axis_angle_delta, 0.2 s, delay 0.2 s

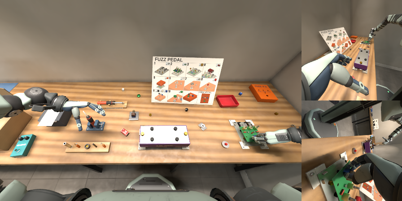R 346 -560 51, 42 10 -90, -22 98 0, 10, tips 12 29 104, 19 50 105, 4 53 105, -8 36 47. L 354 238 225, -56 -51 -66, -67 75 -1, 81, tips 13 10 103, 18 -89 104, 3 -89 105, -11 -90 102. Base. Head 0 52. Camera 129 -1 644, 62 0 -78, 0 -100 0

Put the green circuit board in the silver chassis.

right position: 0.0 -0.1 -0.3; rotation: 0.02 -0.36 -0.93 1.5; gripper: 0.0; thumb: -0.1 1.6 -0.6; index: -0.1 -0.8 -0.3; middle: 0.0 -1.1 -0.5; ring: 0.0 0.0 0.0
left position: 0.0 0.0 0.0
base: 0.0 0.0 0.0
head: -0.1 0.0
